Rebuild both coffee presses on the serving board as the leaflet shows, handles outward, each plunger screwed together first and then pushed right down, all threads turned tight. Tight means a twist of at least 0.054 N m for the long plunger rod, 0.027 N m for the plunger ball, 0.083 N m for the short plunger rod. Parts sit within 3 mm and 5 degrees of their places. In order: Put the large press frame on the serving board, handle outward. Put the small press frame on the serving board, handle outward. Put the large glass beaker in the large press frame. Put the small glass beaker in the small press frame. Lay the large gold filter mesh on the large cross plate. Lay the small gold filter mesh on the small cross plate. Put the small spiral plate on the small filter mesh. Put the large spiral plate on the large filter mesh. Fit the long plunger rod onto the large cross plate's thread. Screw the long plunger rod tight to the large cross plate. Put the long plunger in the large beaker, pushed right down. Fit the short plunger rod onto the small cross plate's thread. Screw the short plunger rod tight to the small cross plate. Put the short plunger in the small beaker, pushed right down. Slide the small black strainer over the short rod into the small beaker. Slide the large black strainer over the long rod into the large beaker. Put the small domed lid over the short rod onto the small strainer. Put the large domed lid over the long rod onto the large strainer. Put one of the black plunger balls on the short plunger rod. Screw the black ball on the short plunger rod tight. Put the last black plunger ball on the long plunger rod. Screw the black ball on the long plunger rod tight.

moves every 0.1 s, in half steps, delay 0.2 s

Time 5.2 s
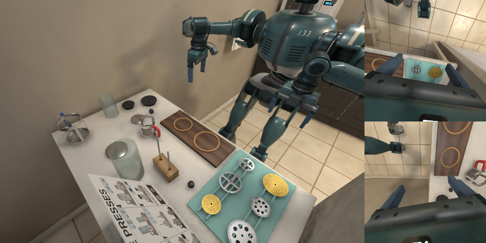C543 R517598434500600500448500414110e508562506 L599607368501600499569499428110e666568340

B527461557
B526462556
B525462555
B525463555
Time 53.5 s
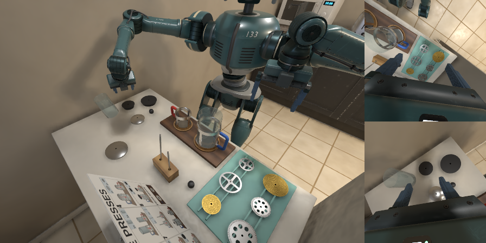C543 R428612429478582553592500539068e442547472 L572580357500600500588500452110e642549348

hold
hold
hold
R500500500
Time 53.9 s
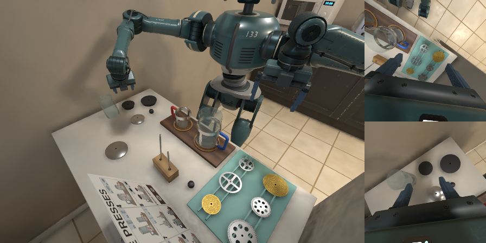C543 R428612429479582553592499538068e442547472 L571580357500600500588500452110e642549348

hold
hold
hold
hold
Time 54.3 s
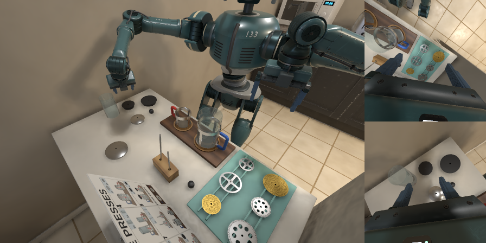C543 R428612429479582553592499538068e442547472 L571580357500600500588500452110e642549348

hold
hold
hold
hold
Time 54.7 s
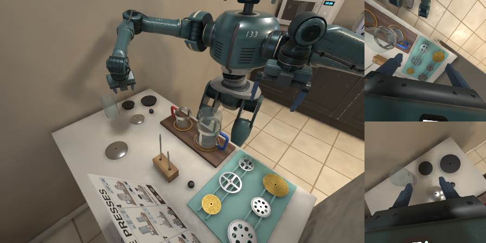C543 R428612429479582553592499538068e442547472 L571580357500600500588500452110e642549348

R480496506498508501524
R456494512497518499500
R424492520497538499500
R402496525499554498500
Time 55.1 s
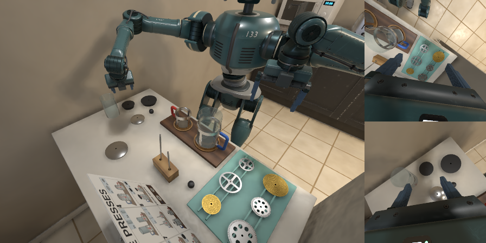C543 R425611429481582553594500535078e442547472 L572580357500600500588500452110e642549348

R405508526500552500500
R420522520503544501500
R442526515503532501500
R470522507503518501500
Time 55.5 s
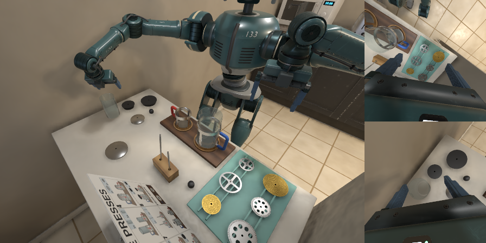C543 R407612434500583556600499501092e442550469 L571580357500600500588500452110e642549348

R492514502501506502500
R500506500
hold
hold
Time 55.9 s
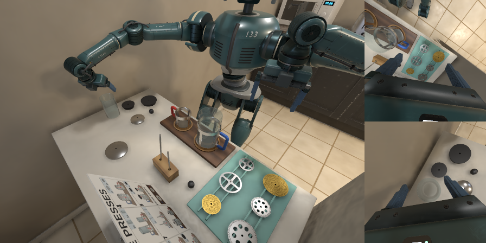C543 R401615435507582557599499489092e443555461 L571580357500600500588500452110e642549348

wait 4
R503518496
R503536494
R502554495
R501560497
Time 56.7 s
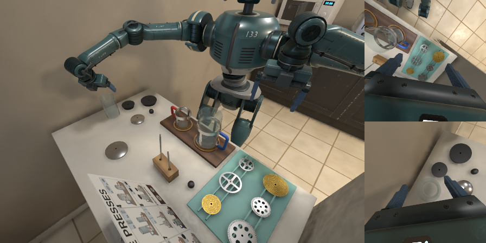C543 R401617435507582557599500489092e443556461 L571580357500600500588500452110e642549348

R500550500
R500532500
hold
R500504500
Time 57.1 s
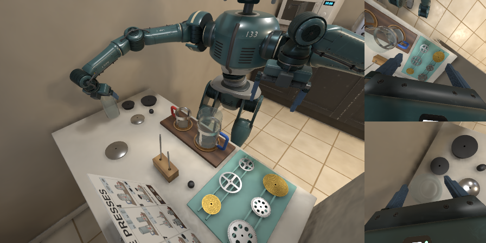C543 R401628435507582557599499489092e444562458 L571580357500600500588500452110e642549348

hold
R500500500500502500476
hold
R500500500500500500500
hold
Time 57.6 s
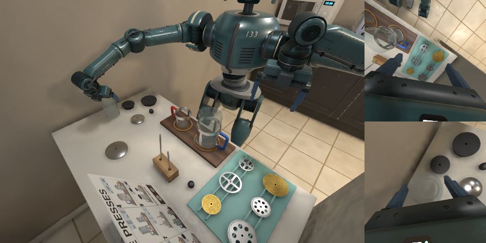C543 R401630434507582557599500488092e444563458 L571580357500600500588500452110e642549348

hold
hold
R500498500500500500494
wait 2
R500500500
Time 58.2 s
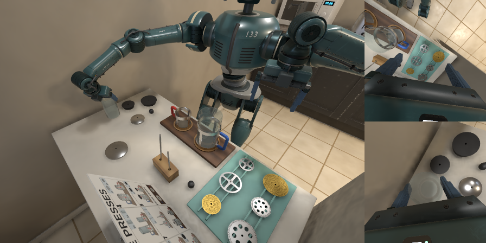C543 R401630434507582557599500488074e444563458 L571580357500600500588500452110e642549348

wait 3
R500482500
R504462500500498500500
R524448494500488500500
R551446489500476500500
